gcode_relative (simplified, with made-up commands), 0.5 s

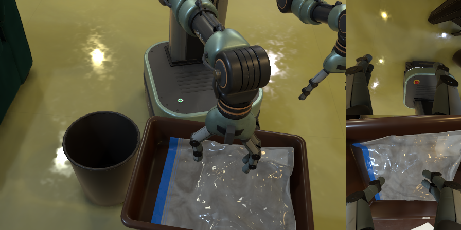R 693 -172 626, 0 0 -100, 36 93 0, 80, tips 0 -49 146, 12 48 147, -12 48 147. L 433 238 500, 0 0 -100, 0 -100 0, 126, tips 0 75 145, 12 -74 147, -12 -74 147. Camera 1134 -388 1258, -67 16 -73, 21 98 3

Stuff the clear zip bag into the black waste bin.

T1 G91 G1 X-0.7 Y-0.2 Z-44.2 A0.0 B0.0 C0.0 S80.4
T2 G91 G1 X-0.2 Y0.3 Z-44.2
